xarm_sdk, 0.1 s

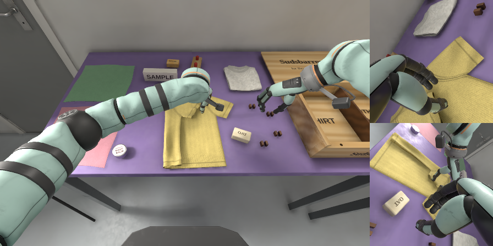R 482 -254 133, 0 0 -100, 31 95 0, 22, tips 13 22 104, 18 57 105, 3 57 105. L 571 -74 45, 0 0 -100, -93 37 0, 27, tips 13 -19 105, 18 -59 105, 3 -59 105. Base. Head 0 45. Camera 152 -2 515, 59 0 -81, 0 -100 0
right.set_servo_cartesian([481.9, -254.5, 133.1, -180.0, 0.3, 161.9])
right.set_gripper_position(235)
right.move_thumb(13.0, 21.8, 104.1)
right.move_index(17.8, 56.8, 105.1)
right.move_middle(3.4, 56.5, 105.1)
left.set_servo_cartesian([571.1, -73.8, 44.5, 180.0, -0.1, -111.4])
left.set_gripper_position(282)
left.move_thumb(12.7, -19.3, 104.7)
left.move_index(17.6, -58.7, 105.3)
left.move_middle(3.4, -58.7, 105.1)
base.move(0.0, 0.0, 0.0)
head.move(0.0, 45.0)

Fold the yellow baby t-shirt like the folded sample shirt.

right.set_servo_cartesian([494.0, -264.3, 133.4, -180.0, 0.2, 160.9])
right.move_thumb(12.8, 21.0, 104.8)
right.move_index(17.8, 56.6, 105.1)
right.move_middle(3.8, 56.8, 104.8)
left.set_servo_cartesian([562.2, -77.6, 59.8, 179.9, -0.1, -115.9])
left.move_thumb(12.7, -19.5, 104.7)
left.move_index(17.6, -58.7, 105.0)
left.move_middle(3.4, -58.6, 105.1)
base.move(-0.1, -0.1, 0.0)
head.move(0.1, 45.0)
